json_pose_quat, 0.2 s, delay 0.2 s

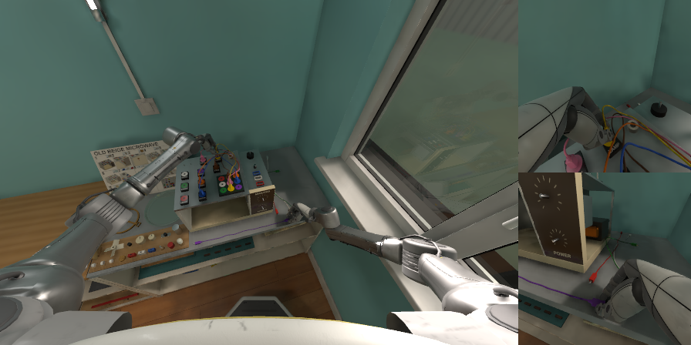R 556 -161 776, -13 48 -86, 96 27 0, 0, tips 17 39 134, 18 61 135, 7 47 72, -11 44 63. L 783 216 1049, 2 -44 -90, -100 0 -3, 0, tips 17 -40 135, 17 -61 137, 7 -49 68, -11 -46 60. Base. Head 0 49. Camera 131 -1 1636, 66 0 -75, 0 -100 0
{"right": {"position": [0.556, -0.161, 0.776], "rotation": [0.207, -0.584, -0.769, -0.158], "gripper": 0.000, "thumb": [0.017, 0.039, 0.134], "index": [0.018, 0.061, 0.135], "middle": [0.007, 0.047, 0.072], "ring": [-0.011, 0.044, 0.063]}, "left": {"position": [0.783, 0.216, 1.049], "rotation": [0.149, 0.686, -0.692, 0.169], "gripper": 0.000, "thumb": [0.017, -0.040, 0.135], "index": [0.017, -0.061, 0.137], "middle": [0.007, -0.049, 0.068], "ring": [-0.011, -0.046, 0.060]}, "base": [0.000, 0.000, 0.000], "head": [0.001, 0.850]}

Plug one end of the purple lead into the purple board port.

{"right": {"position": [0.556, -0.161, 0.775], "thumb": [0.018, 0.056, 0.128], "index": [0.020, 0.044, 0.128], "middle": [0.007, 0.048, 0.068], "ring": [-0.011, 0.046, 0.061]}, "left": {"position": [0.784, 0.217, 1.051], "rotation": [0.151, 0.686, -0.692, 0.165], "thumb": [0.020, -0.074, 0.119], "index": [0.024, -0.026, 0.119], "middle": [0.007, -0.048, 0.068]}, "head": [-0.001, 0.850]}
